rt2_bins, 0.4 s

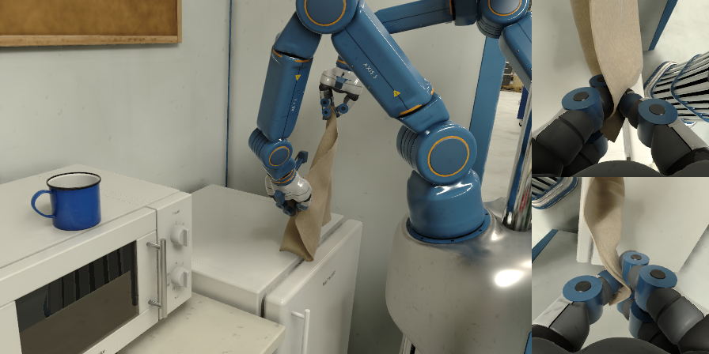R 426 211 1212, 15 18 -97, 53 81 23, 0, tips 0 -6 116, 17 8 119, -20 3 117. L 280 346 1019, 44 -46 -77, -75 -66 -3, 0, tips 0 5 115, 17 -8 120, -18 -6 119. Camera -715 722 1426, 91 -27 -31, -27 -96 5

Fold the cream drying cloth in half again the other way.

0 134 99 118 122 135 108 255 128 128 128 128 128 128 128 128 128 121 127 158 159 156 126 254 128 128 128 128 128 128 128 128 128
